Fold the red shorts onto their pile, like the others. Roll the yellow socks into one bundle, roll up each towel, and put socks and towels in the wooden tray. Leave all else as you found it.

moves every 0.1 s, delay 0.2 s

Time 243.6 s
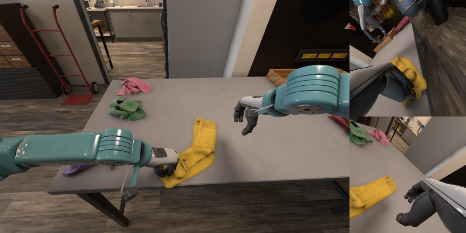C543 R554583330500600500498500600043t515518624i521576625m504575626e621532272 L493612303500600501411500455002t515465626i521448626m504449626e398566287 E500543

Lt503473489i498518493m501507495
Lt505462482i498524488m501510493
Li496522489
Li494520490
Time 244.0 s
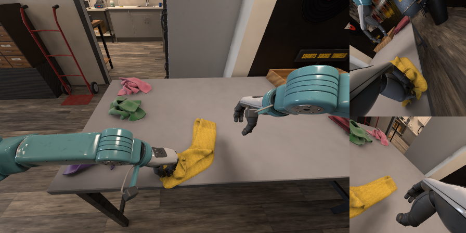C543 R554583330500600500498500600043t515518624i521576625m504575626e621532272 L493612303500600501411500455000t516465626i525450625m505450625e398566287 E500543

Li496522489
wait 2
L500499500
L500496500499500502500
L501490501498500503500
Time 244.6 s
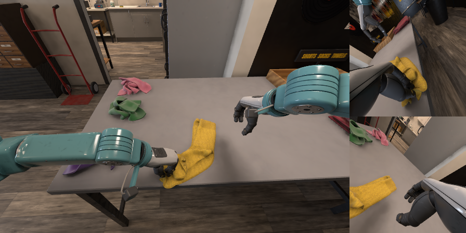C543 R554583330500600500498500600043t515518624i521576625m504575626e621532272 L493612303500600500411500455000t515464625i522449626m506450625e398566287 E500543

L502486501498500504500
L503484502497500506500
L505485502496500507500
L507487503495500509500
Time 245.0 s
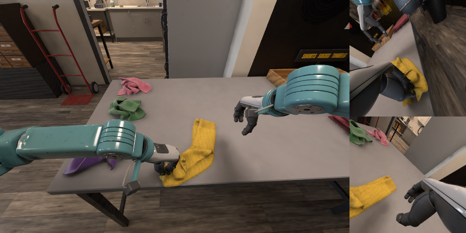C543 R554583330500600500498500600043t515518624i521576625m504575626e621532272 L493607303493600497411492455000t515464626i522449626m506450625e402561291 E500543

L508490504494500511500
L510492506494500513500
L511495506494500513500
L513497506494500513500
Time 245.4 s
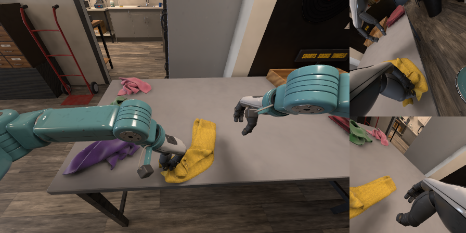C543 R554583330500600500498500600043t515518624i521576625m504575626e621531272 L496602305478597488414475456000t515464626i522449626m506450625e413555298 E500543

L513499506494500512500
L511499506495500510500
L508499504497500507500
L504500502499500504500
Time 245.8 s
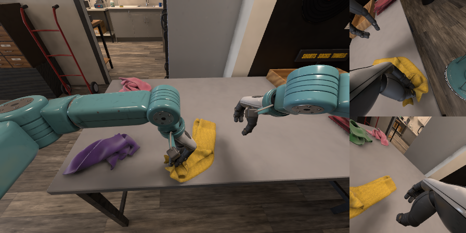C543 R554583330500600500498500600043t515518624i521576625m504575626e621531272 L500601307462591481419458459000t515464626i522449626m506450625e424552302 E500543

hold
hold
L503501502498500502500
L507501504497500506500
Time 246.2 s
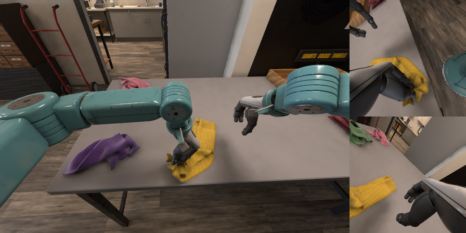C543 R554583330500600500498500600043t515518624i521576625m504575626e621532272 L501601307458588479422453460000t515464626i522449626m506450625e430551303 E500543

L511503506495500510500
L514504507494500512500
L515506508493500513500
L515508508494500514500
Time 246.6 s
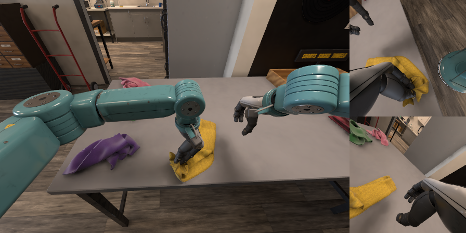C543 R554583330500600500498500600043t515518624i521576625m504575626e621532272 L504601309449582474427442463000t515464626i522449626m506450625e438550304 E500543

L514510507494500513500
L512512506495500511500
L509511504496500507500
L506508503498500505500
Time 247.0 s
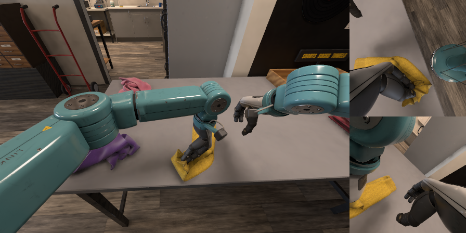C543 R554583330500600500498500600043t515518624i521576625m504575626e621531272 L510605312433565465442424470000t515464626i522450626m506450625e461550300 E500543

hold
hold
hold
L500499500
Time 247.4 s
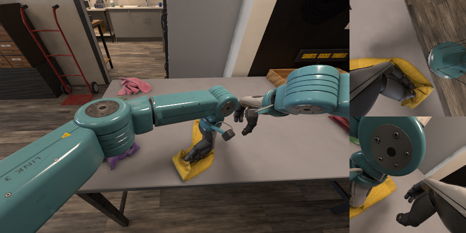C543 R554583330500600500498500600043t515518624i521576625m504575626e621532272 L512607313430561464446421472000t515464626i522450626m506450625e466551298 E500543

L501498500501500498500t503472488i498514493m499505497
L501497501t501491496i499496500m499494500
L500497501501500498500t500504499i499488501m498488501
L501498500t500508499i497485500m499488500
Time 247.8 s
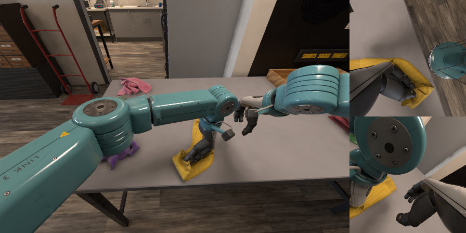C543 R554583330500600500498500600043t515518624i521576625m504575626e621532272 L512607313431563465444422471000t515463625i525451625m505449625e466551299 E500543

Lt500510500i497489499m499490500
Lt500505500i498496499m500496500
Li499500500
Lm500501500
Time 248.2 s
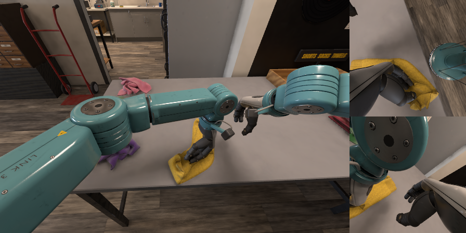C543 R554583330500600500498500600043t515518624i521576625m504575626e621532272 L512606313432564465443423471019t515470624i521436625m504436625e465550299 E500543

Lt500503500i501497500m500498500
R505500502 L501497501501500498500t500508500i500491500m500492500
R511500505 L503493502502500496500t500513500i500486500m500486500
R517500509 L504489502503500493500t500517500i500484500m500484500
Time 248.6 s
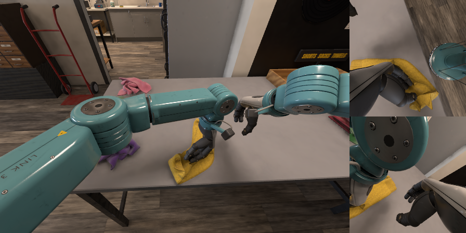C543 R554583330500600500498500600043t515518624i521576625m504575626e621532272 L513606313432564465443423471022t515472624i521435625m504435625e465550299 E500543

R522500511 L505487502505500490500t500514500i500487500m500486500e483490506
R522500512 L503486502506500488500m500492500
R519500511 L499487500507500487500
R514500509 L495489498507500486500
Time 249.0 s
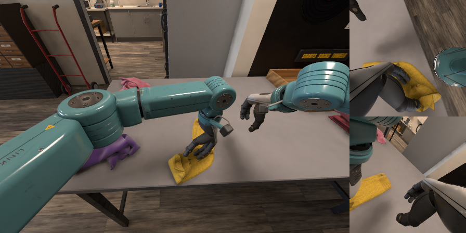C543 R562583334500600500498500600043t515518624i521576625m504575626e623533268 L515601314440574470434433466058t515489624i521417625m504417625e460548301 E500543

R511500508 L492490497506500486500
R510500507 L491492496506500487500
R509500506 L490493495507500486500
R507500505 L490495495507500486500
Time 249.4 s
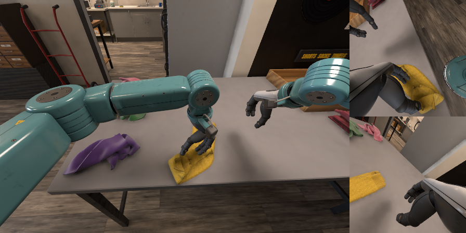C543 R569583338500600500498500600043t515518624i521576625m504575626e625534265 L513597314459589479421454460062t515492624i521415625m504415625e442547304 E500543

R506500504 L489496495506500486500
R506500504 L490498495506500487500
R506500504 L490499495507500487500
R505500504 L490500494507500486500
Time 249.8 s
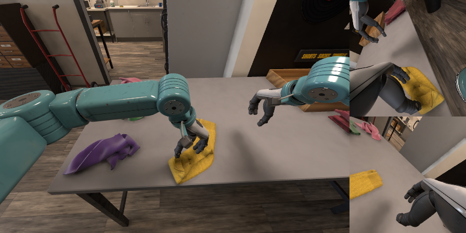C543 R572583340500600500498500600043t515518624i521576625m504575626e626534265 L509595312476596488414474456062t515492624i521415625m504415625e430550303 E500543

R504500503 L490501495507500486500
R504500503 L490502495506500486500e468513487
R504500503 L490503494506500486500e468513484
R504500503 L489504494507500486500
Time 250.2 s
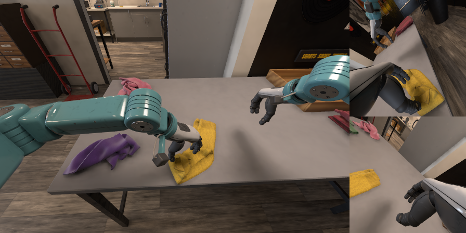C543 R574583341500600500498500600043t515518624i521576625m504575626e626535265 L506595310497600499411497455062t515492624i521415625m504415625e415555299 E500543

L490504494507500487500
R502500501 L491504495505500489500
L494504497504500492500
L497503498502500495500
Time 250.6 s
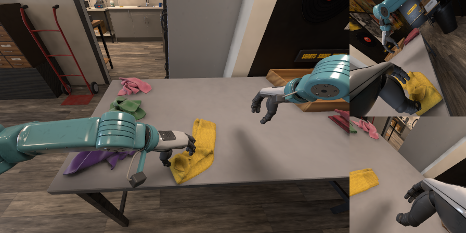C543 R575583342500600500498500600043t515518624i521576625m504575626e626535264 L503597308517598509413519455062t515492624i521415625m504415625e402562291 E500543

R500500500 L499501499
hold
hold
L501502500500500501500t500503500i500497500m500497500
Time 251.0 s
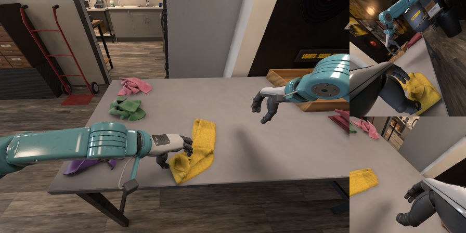C543 R575583343500600500498500600043t515518624i521576625m504575626e626535264 L501597307523597511414526456062t515492624i521415625m504415625e397565286 E500543

L502505500500501502500
L503508501499501503500
L503510501498501503500
L503511501498501503500
L503511501498502504500
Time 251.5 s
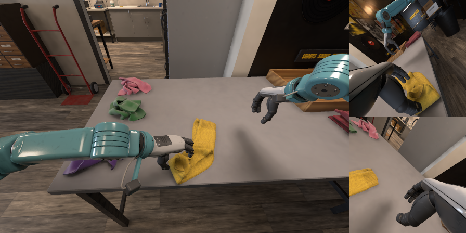C543 R575583343500600500498500600043t515518624i521576625m504575626e626535264 L502599307521597511413523457067t515494624i521412625m504412625e398566287 E500543

L503509501
L503505501499501502500
L501503501
hold
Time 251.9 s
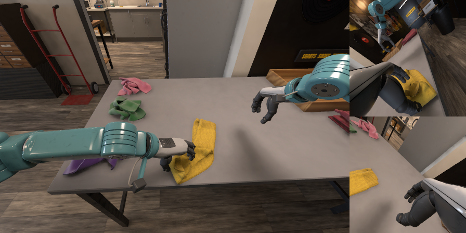C543 R575583343500600500498500600043t515518624i521576625m504575626e626535264 L503604308516598507411518458067t515494624i521412625m504412625e402566289 E500543

hold
hold
L500501500
L500503500
L500505500
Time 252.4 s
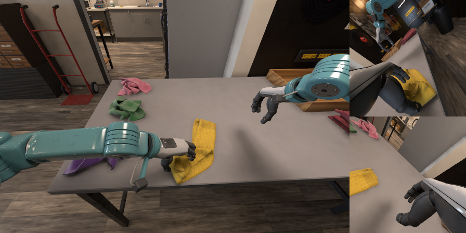C543 R575583343500600500498500600043t515518624i521576625m504575626e626535264 L503605308516599507411517458067t515494624i521412625m504412625e402567289 E500543

L500506500
L500506500
L500506500
L500506500
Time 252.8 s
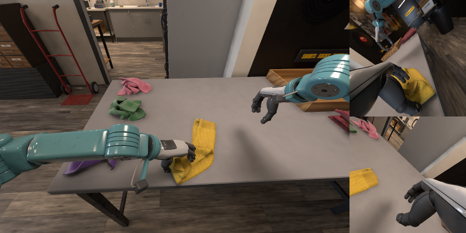C543 R575583343500600500498500600043t515518624i521576625m504575626e626535264 L504607308516599507411517458067t515494624i521412625m504412625e402568289 E500543

L500506500
L500506500
L500506500
L500506500
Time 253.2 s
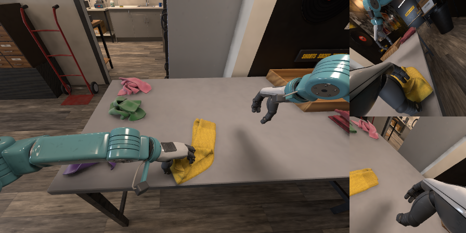C543 R575583343500600500498500600043t515518624i521576625m504575626e626535264 L503610308515599507411517458067t515494624i521412625m504412625e402569288 E500543

L500505500
L500500500
hold
hold
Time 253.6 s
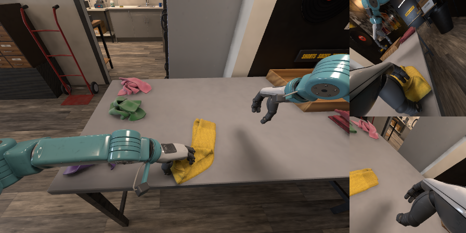C543 R575583343500600500498500600043t515518624i521576625m504575626e626535264 L503611308515599507411517458067t515494624i521412625m504412625e402570288 E500543

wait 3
Lt500496500i500503500m500502500
L500499499t500491500i500508500m500508500
Lt500487500i500512500m500512500
Lt500488500i500512500m500512500
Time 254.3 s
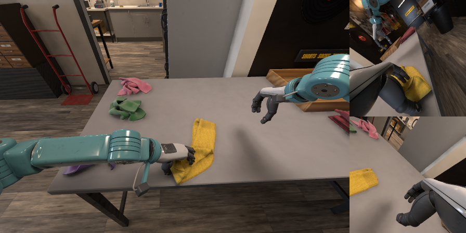C543 R575583343500600500498500600043t515518624i521576625m504575626e626535264 L504611308515599507411517458061t515491624i521415625m504415625e402570288 E500543

Lt500490500i500512500m500512500
Lt500491500i500512500m500512500
Lt500491500i500512500m500512500
Lt500491500i500505500m500505500
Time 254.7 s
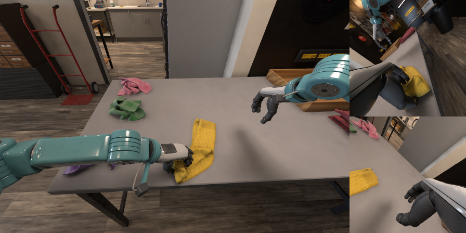C543 R575583343500600500498500600043t515518624i521576625m504575626e626535264 L504610308516599507411517458035t515479624i521429625m504428625e402570288 E500543

Lt500498500
Lt501490497i500509497m500505498
Lt502479493i499517495m501510497
Lt503475490i499519493m501511496
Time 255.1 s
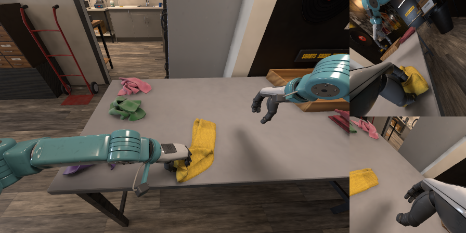C543 R575583343500600500498500600043t515518624i521576625m504575626e626535264 L504610308516599507411517458018t515470624i521438625m504437625e402570288 E500543

Lt502482493i499512495
Lt502487496i500510497m500504499
Lt501491497i500508498m500503500
Lt501493498i500507498
Lt500495499i499505499m500503500
Lt500498500i499504499m500502500
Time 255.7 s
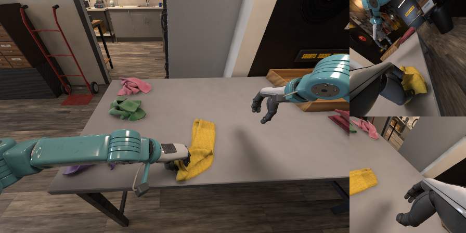C543 R575583343500600500498500600043t515518624i521576625m504575626e626535264 L504610308516599507411517458004t516463622i521445624m505444624e402570288 E500543

L500500500t500500501i500502500m500501500
L501497501499500503500
L502494501497499506500t500499500i500501500
L503491502495499510500t500499500
L504489502494499512500m500501500
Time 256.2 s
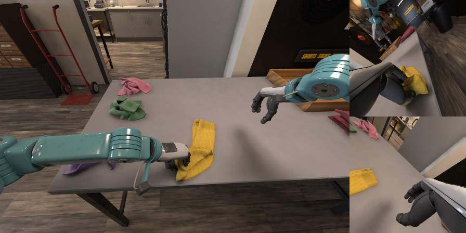C543 R575583343500600500498500600043t515518624i521576625m504575626e626535264 L504609308511599505410512457006t515466624i521445625m505444625e404568290 E500543

L505489502494499513500t500499500i500501500
L505491503494498514500t500499500
L506493503494498514500
L506496503493498514500
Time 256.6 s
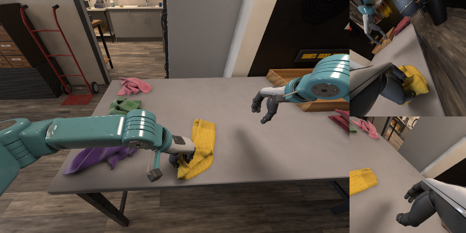C543 R575583343500600500498500600043t515518624i521576625m504575626e626535264 L505605308495600497411494456007t515467624i521445625m505444625e411562296 E500543

L506498503493498513500
L507498504493498513500
L507499504493498513500
L508500504493498513500
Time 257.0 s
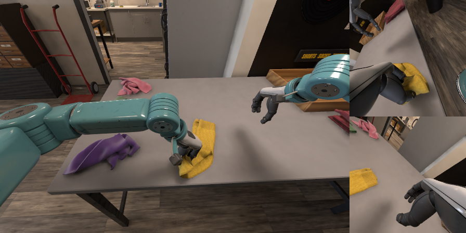C543 R575583343500600500498500600043t515518624i521576625m504575626e626535264 L506604309475596487415472455007t515467625i521445625m505444625e424556301 E500543

L508500504493498513500t500499500
L508500505493498513500
L508500505493498513500
L508502504493497513500
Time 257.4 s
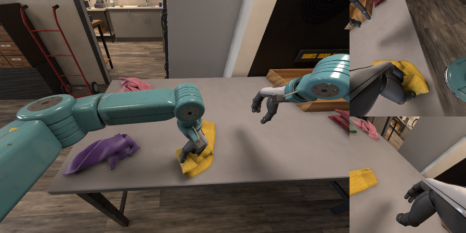C543 R575583343500600500498500600043t515518624i521576625m504575626e626535264 L509603311457587475425450457008t515467625i521445625m505444625e438552303 E500543

L508504504493497512500
L508505505493497512500
L508507505492497512500
L508508505492497512500
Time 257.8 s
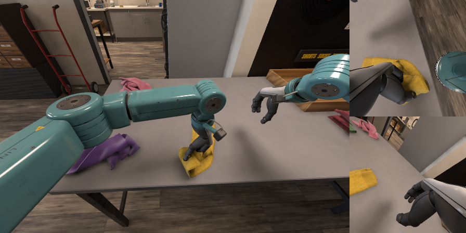C543 R575583343500600500498500600043t515518624i521576625m504575626e626535264 L512604312443574464438432461008t515467625i521445625m505444625e453550302 E500543

L507507504494498510500
L505505503496499507500
hold
hold
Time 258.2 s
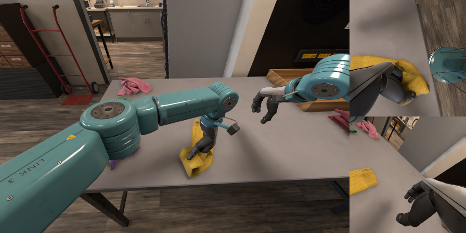C543 R575583343500600500498500600043t515518624i521576625m504575626e626535264 L515606314433558454452419467008t515467625i521445625m505445625e473551296 E500543

L500501500
hold
hold
hold
L500499501i501500500m499500500
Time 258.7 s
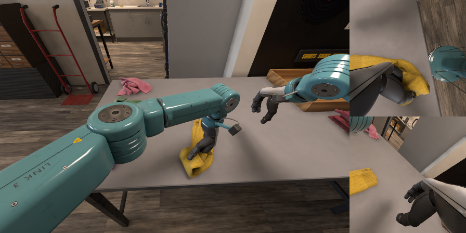C543 R575583343500600500498500600043t515518624i521576625m504575626e626535264 L515607314433558454452418467008t515467625i521445625m505445625e473551295 E500543

Lt500502500i500495501m499495501
L501498501501499499500t500505499i500490500m500490500
L502498501501499498500t500506499i500489499m500489500
L502498501501500498500i500492500
L502498501501500498500i500496500
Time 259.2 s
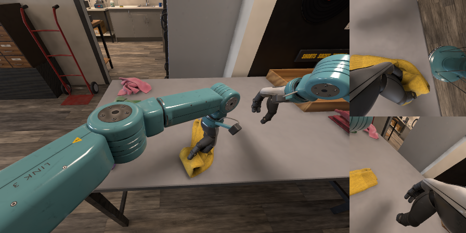C543 R575583343500600500498500600043t515518624i521576625m504575626e626535264 L515606314433559454452419466014t515469625i521440626m504440625e473551295 E500543

L501498501501500498500
L500499501501500499500
hold
hold
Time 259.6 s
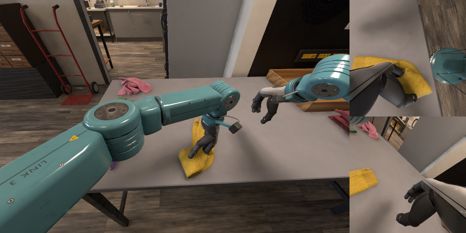C543 R575583343500600500498500600043t515518624i521576625m504575626e626535264 L516605315435561455450421465026t515473624i521433625m504433625e471550296 E500543

hold
L506499503502500497500
L512497507504500494500
L513493509506500491500
L512489509508500489500e484490507
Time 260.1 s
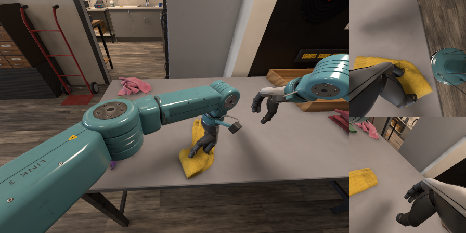C543 R575583343500600500498500600043t515518624i521576625m504575626e626535264 L518605316437564456447423463026t515474624i521433625m504433625e472550296 E500543

L507483506509500487500
L503478502509500487500
L500476501509500487500
L497478501509500487500e465487509
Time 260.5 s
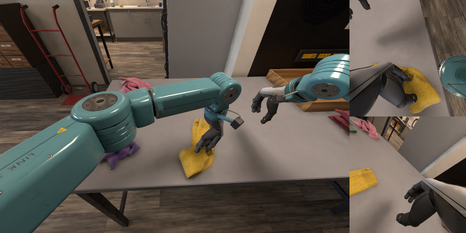C543 R575583343500600500498500600043t515518624i521576625m504575626e626535264 L522600319449579465435438455026t515474624i521433625m504433625e462546300 E500543

L487481501509501487500e457489508
L476483500508501488500e450495506
L469486500506502489500e448499503
L467489500505502491500
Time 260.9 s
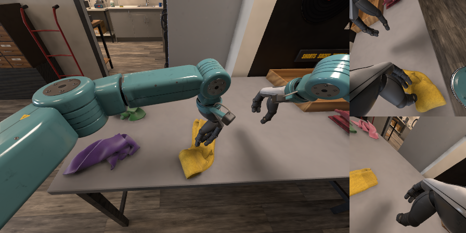C543 R575583343500600500498500600043t515518624i521576625m504575626e626535264 L521592320464590476426456449026t515474624i521433625m504433625e449542303 E500543

L466491500504502492500
L465493501504502493500
L465495502504503494500
L465497502504503494500
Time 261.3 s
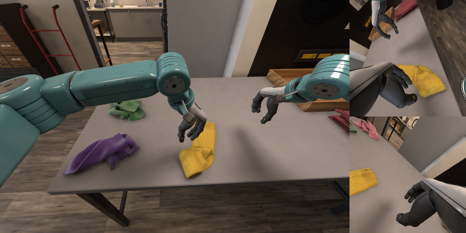C543 R575583343500600500498500600043t515518624i521576625m504575626e626535264 L507587320477596485419473448026t515474624i521433625m504433625e427542303 E500543

L465499502504502493500
L465500503503502493500
L465501504503503494500
L466502505503503494500e464505477
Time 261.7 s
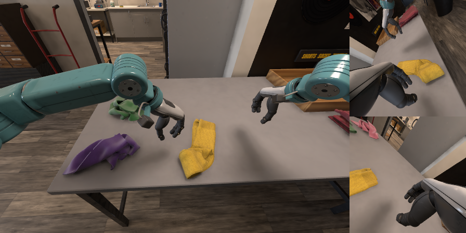C543 R575583343500600500498500600043t515518624i521576625m504575626e626535264 L491585322488599494415487449026t515474624i521433625m504433625e404547295 E500543

L466503506503503494500e467504476
L467505506503503495500
L473505506502502497500
L481504504501501498500
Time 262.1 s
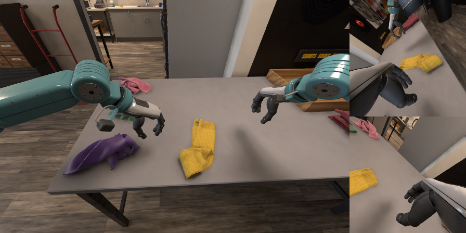C543 R575583343500600500498500600043t515518624i521576625m504575626e626535264 L476586324497600499412497453026t515474624i521433625m504433625e389549284 E500543

L491502503
L497501501
hold
hold
